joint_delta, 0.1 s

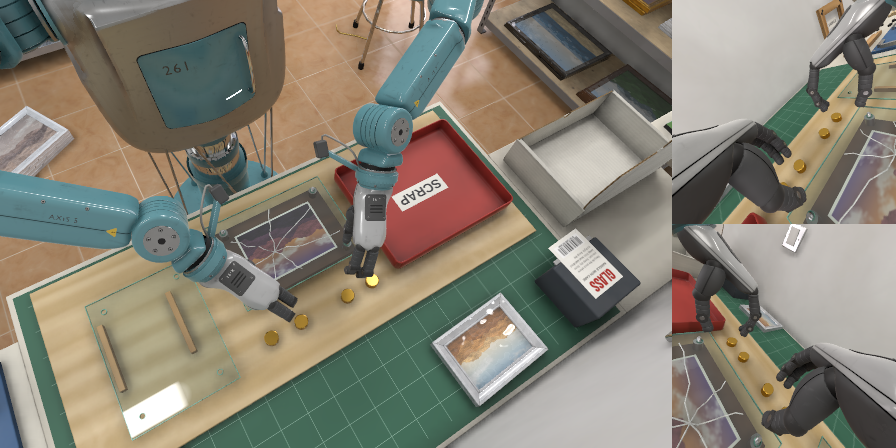R joints 115 33 -124 102 62 -30 72, 563 -79 94, 0 21 -98, 93 37 8, 43, tips 15 18 124, 24 76 125, 7 76 125. L joints 103 36 -107 101 60 -41 63, 563 73 93, 0 -21 -98, -93 37 -8, 44, tips 15 -17 124, 24 -76 125, 6 -76 125. Torso joints 289. Base. Camera 770 -130 768, -35 28 -89, 51 86 6

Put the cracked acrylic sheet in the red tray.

R454633553641366439677501t500500500m500501501 L456616536643395465680499t500500500i500500500 B500500500
